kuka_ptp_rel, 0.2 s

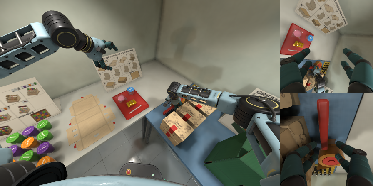R joints 78 30 -104 78 63 -72 16, 566 -209 71, 22 -26 -94, 75 66 -1, 46, tips 18 -31 131, 19 31 132, -19 31 131, -19 -30 131. L joints 109 64 -87 114 81 -66 -145, 559 203 430, 66 -24 -71, 67 -24 71, 81, tips 19 49 131, 19 -48 131, -19 -48 131, -19 48 131. Torso joints 771. Base. Head 6 49. Camera 132 9 668, 65 6 -75, 10 -100 0

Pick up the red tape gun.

R: PTP_REL {A1 -2.34, A2 -1.42, A3 -0.24, A4 -2.90, A5 -1.19, A6 2.02, A7 -0.03}
R: GRIP(46.1)
L: GRIP(81.0)
